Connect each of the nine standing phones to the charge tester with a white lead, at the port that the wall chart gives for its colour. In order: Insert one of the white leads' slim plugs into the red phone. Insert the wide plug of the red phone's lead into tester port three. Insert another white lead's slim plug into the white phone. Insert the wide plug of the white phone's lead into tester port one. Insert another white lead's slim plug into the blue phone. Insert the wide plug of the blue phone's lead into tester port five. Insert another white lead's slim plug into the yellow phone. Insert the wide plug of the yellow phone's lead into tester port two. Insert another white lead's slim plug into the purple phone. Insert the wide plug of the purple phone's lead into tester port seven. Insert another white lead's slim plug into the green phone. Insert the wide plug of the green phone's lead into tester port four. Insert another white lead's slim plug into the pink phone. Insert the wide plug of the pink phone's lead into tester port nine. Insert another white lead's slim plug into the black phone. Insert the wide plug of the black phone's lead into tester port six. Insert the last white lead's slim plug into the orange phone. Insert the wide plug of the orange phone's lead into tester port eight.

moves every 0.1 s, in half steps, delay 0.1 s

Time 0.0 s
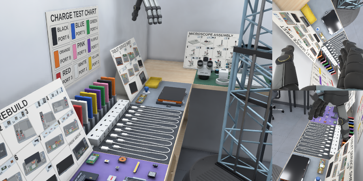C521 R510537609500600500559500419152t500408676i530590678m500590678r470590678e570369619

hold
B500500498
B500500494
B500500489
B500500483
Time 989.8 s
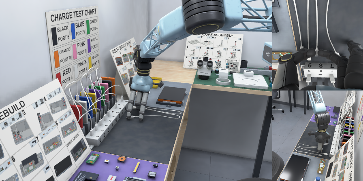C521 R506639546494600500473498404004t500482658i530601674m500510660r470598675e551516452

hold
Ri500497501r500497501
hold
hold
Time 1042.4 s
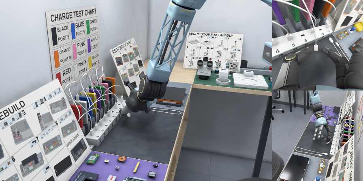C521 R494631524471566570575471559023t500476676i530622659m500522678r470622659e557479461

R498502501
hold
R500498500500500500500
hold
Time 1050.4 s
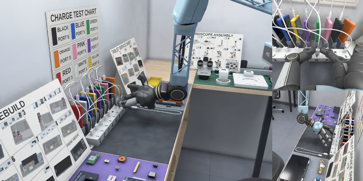C521 R483622525411536530532499595009t500483675i530623659m500515677r470623659e552489465

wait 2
R487502501503504501500
R472506504506508499500
R467512507
R470514508
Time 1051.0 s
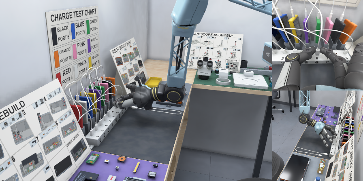C521 R479623525413535534535496594009t500483675i530623659m500515677r470623659e552490464

R477514508
R486512503
R494506501
R498502501
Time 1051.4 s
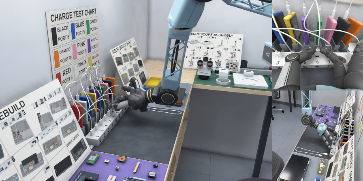C521 R475625526413535534535496594009t500483675i530623659m500515677r470623659e551493465

hold
hold
hold
R501502502503494501500
R501506502503488501500
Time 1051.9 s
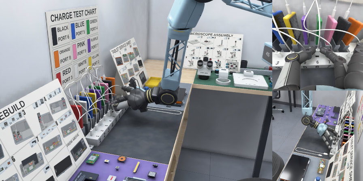C521 R475626526413535534534496594009t500483675i530623659m500515677r470623659e550493465

R502506503500490500500
R501502502500496500500e499504498
hold
hold
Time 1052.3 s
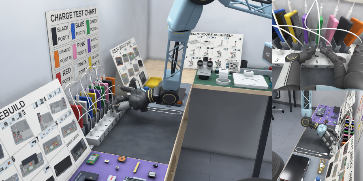C521 R475627527411535529529495595009t500483675i530623659m500515677r470623659e550495467

hold
R503502501
R504504500
R503506501
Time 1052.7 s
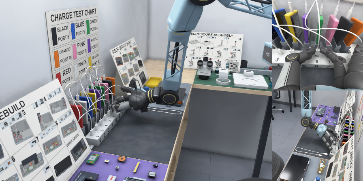C521 R475627527411535529529495595009t500483675i530623659m500515677r470623659e550495466

R500506500
R498506501
R498504501
R498502501
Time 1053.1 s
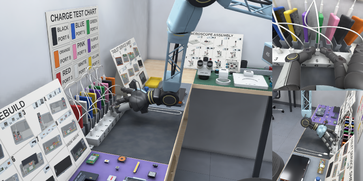C521 R475628527411535529529495595010t500483675i530623659m500515677r470623659e549497466

hold
R500502500
hold
R500504500
hold
R500504500
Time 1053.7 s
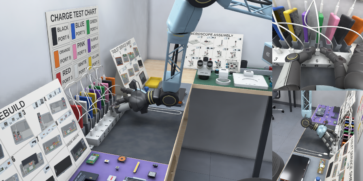C521 R475628527411534529529495595009t500483675i530623658m500515677r470623658e549497466

R500506500
hold
hold
hold
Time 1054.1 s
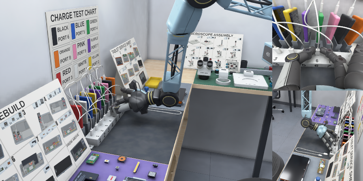C521 R475629527411534529529495595009t500483675i530623658m500515677r470623658e549497466

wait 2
Rt500496500i500504496m500503500r500504496
Rt500494500m500505500
Rt500493500m500506500
Ri500504496m500505500r500504496
Rt500497500m500502500
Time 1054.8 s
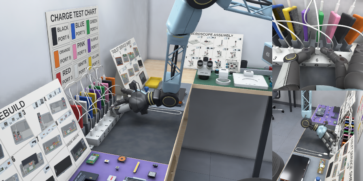C521 R475629527411535529529495595017t500479675i530623658m500519677r470623658e549498467

Rt500501500i500504496m500500501r500504496
Rt500503501i500504496m500497502r500504496
R500500500t500506501m500495501
Rt500507501i500504496m500494501r500504496
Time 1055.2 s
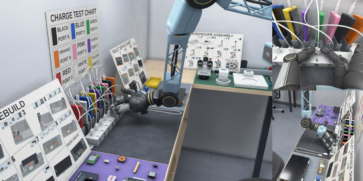C521 R475629527411535529529495595016t500480675i530624657m500519678r470624657e549498466

Rt500507500i500504496m500494499r500504496
Rt500499500i500504496m500500499r500504496
Rt500496500m500503499
R500498500t500491499m500505499
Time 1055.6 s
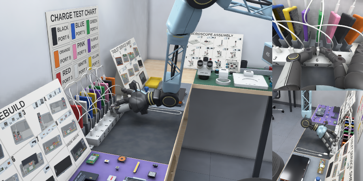C521 R475629527411535529529495595007t500484676i530626656m500515678r470626656e549498467

R500494500t500494500m500505500
R502488499t500498500m500502500
R502484499t500500501
R503484501t500501501
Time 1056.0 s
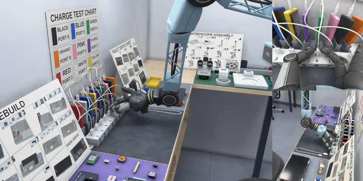C521 R475628527411535529529495595017t500478675i530626656m500519678r470626656e549497467

R503486501
R502488499
R500492500
R500496500m500500501
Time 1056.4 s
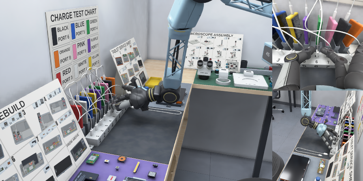C521 R476625527411535529529495595016t500479676i530626656m500519678r470626656e550493467

hold
hold
hold
R500494500
R500486500e505490493
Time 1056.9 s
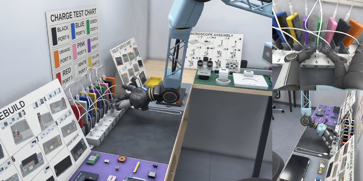C521 R476624527411535529529495595016t500479676i530626656m500519678r470626656e550493467

R502480499
R502478499
R500480500
R500484500
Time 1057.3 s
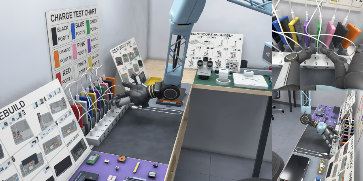C521 R476620527411535529529495595016t500479676i530626656m500519678r470626656e551490466

hold
hold
hold
Rt500510499m500492499
R500498500
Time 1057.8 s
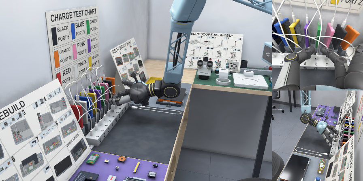C521 R476619527411535529529495595016t500479676i530626656m500519678r470626656e552488466

Rm500492499
Rm500494499
hold
Rm500497499
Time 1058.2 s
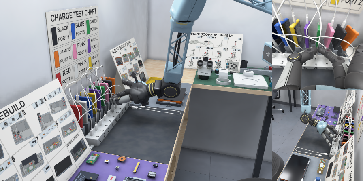C521 R476619526411535529529495595000t500488675i530626656m500511678r470626656e552487466

hold
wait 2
R500494500
R503486501499500498500
R517484497496500493500
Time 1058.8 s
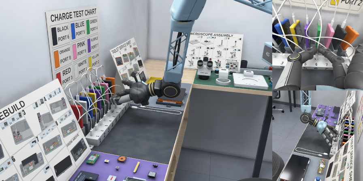C521 R476618526411535529529495595000t500487676i530626656m500511678r470626656e552487466

R534488495493500488500
R542494493492498486500e516458507
R542500493492498486500
R539510492492498486500
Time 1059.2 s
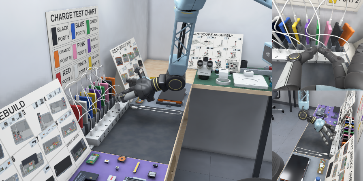C521 R483616525414543527528497596000t500487676i530626656m500511678r470626656e555479468

R536516494492500486500
R526528497493500483500
R513532499494498485500
R504522502495498491500
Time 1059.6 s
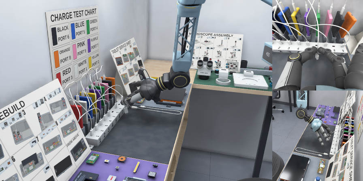C521 R490621524419554524528499596000t500487676i530626656m500511678r470626656e556475471

hold
hold
hold
hold
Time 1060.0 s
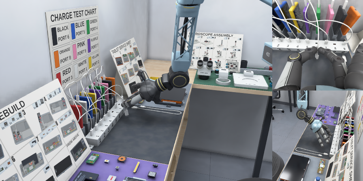C521 R490623524420556523527500596000t500487676i530626656m500511678r470626656e555475473

hold
hold
R511510499e497510490
R518518499
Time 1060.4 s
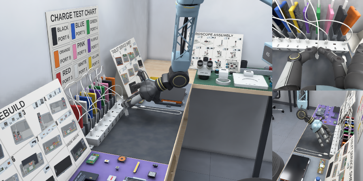C521 R490623524420556523527500596000t500487676i530626656m500511678r470626656e555475473

R513518499
R504514502
R493510504
R486506503
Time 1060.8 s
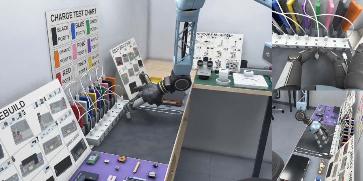C521 R492627524420556523527500596000t500487676i530626656m500511678r470626656e554478472

R481504504
R481506504
R481508504
R481510504
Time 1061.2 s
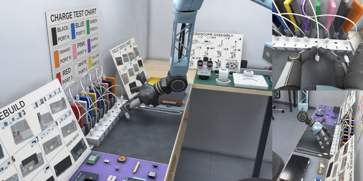C521 R488628525420556523527500596000t500487676i530626656m500511678r470626656e553480474

R482510505
R484510504e495512496
R490506503e497508495
hold
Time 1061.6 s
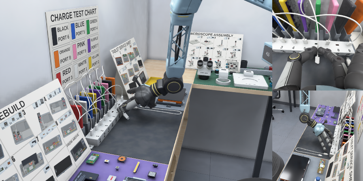C521 R485630526420556522527500596000t500487676i530626656m500511678r470626656e552482474

hold
hold
hold
Rt500497500i500499500m500502500r500499501
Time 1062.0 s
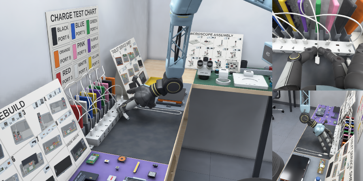C521 R484630526420556523527500596000t500487676i530626656m500511678r470626656e552482474

Rt500493500m500507500
Rt500488500m500511500
Rt500488500i500502498m500512500
Ri500503497
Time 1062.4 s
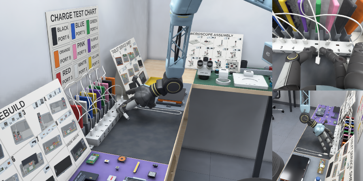C521 R484630526420556523527500596015t500480676i530621661m500518678r470625657e552482474

Ri500503497
Ri500503497
Ri500503497
R502498499i500503497
R516492496i500503497
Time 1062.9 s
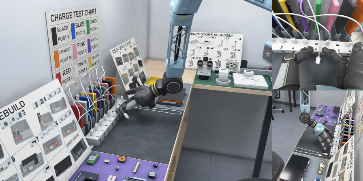C521 R484630526420556523527500596027t500474676i530619662m500524678r470625657e552482474

R533486489500502500500i500503497
R542484481504512500500i500503497
R544488475510522501500
R543490471512526500500i500505496e533502403
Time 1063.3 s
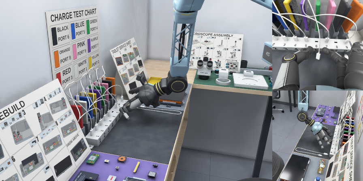C521 R490628524421556526530499595028t500474676i530616664m500524678r470625657e554480470

R543490474512526500500i500506495e535504404
R528492484507516501500e525504438
Ri500505496e510504474
Ri500505496
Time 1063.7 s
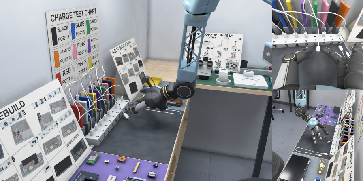C521 R498625519426553541545493589028t500474676i530619662m500524678r470625657e560480454

Ri500505496
Ri500503497
R500500500
Ri500502498
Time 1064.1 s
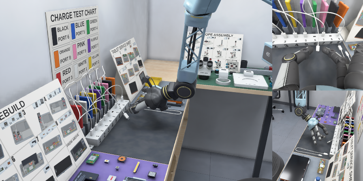C521 R499626519426553542545493589028t500474676i530623659m500524678r470625657e560480453

hold
R498500501499502498500t500501500m500499500
R493504504496506489500t500500501m500499500
R486508508492510477500t500506498i500498502m500491497r500498501
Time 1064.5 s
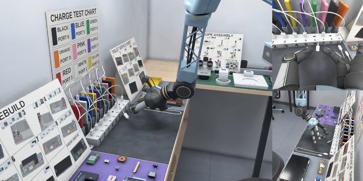C521 R498626519428554542546492588027t500474676i530625657m500524678r470625657e560480453

R482510508489512472500t500501500i500501500m500499500r500500499
R484510509488512470500t500502499m500499500r500501499
R484510509487512468500t500508498i500498502m500490497r500501499
R484510509487512468500t500500501i500499500m500501501r500504496
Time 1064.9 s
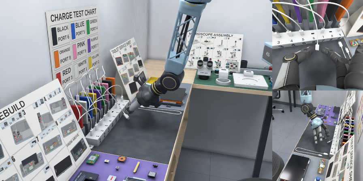C521 R495629521444571543552490585021t500476675i530625657m500521677r470621661e561473457

R482510508488510470500t500502500m500497500r500503497
R481510506488510470500t500497501i500502498m500505502r500505496
R483510510488512470500t500498501i500505496m500503501r500503497
R483510510488512470500i500505496r500505496
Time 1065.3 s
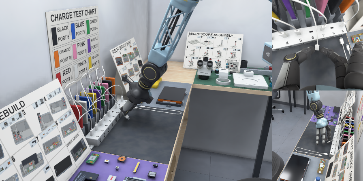C521 R492631523464585539556486582017t500478675i530620661m500519677r470622660e562473457

R482512508488512470500
R483512510489512472500
R489514509493506483500
R495516507
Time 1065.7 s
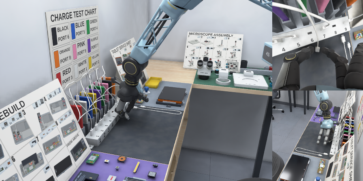C521 R488634524485593534559481578021t500477676i530624658m500521678r470625657e559483452

R499514507499500498500
R498510505
R499506503
hold
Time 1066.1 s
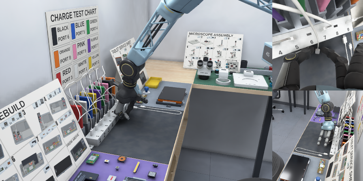C521 R488637525487593533559480578021t500477676i530623658m500521678r470625657e557486454

hold
hold
hold
R502498499507498508500
R503498498513498515500
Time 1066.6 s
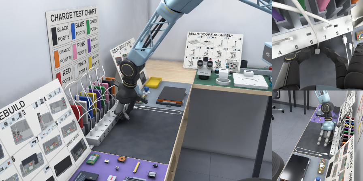C521 R488637526486593534559480578021t500477676i530623658m500521678r470625657e557486454

R506498494516498521500
R504498495515498519500
R503498501510498513500
hold
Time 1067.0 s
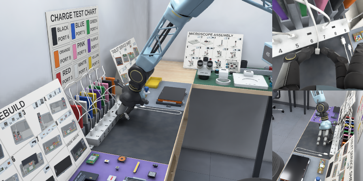C521 R489637525474587543560480577021t500477676i530623658m500521678r470625657e560487446

hold
hold
R501500497
hold
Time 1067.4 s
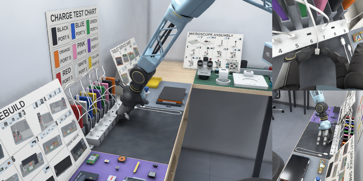C521 R489636525472586543560480577021t500477676i530623658m500521678r470625657e561487446

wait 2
Rt500504500m500497500
R499500498t500505500m500496500
Rt500505500
Rt500505500m500496500
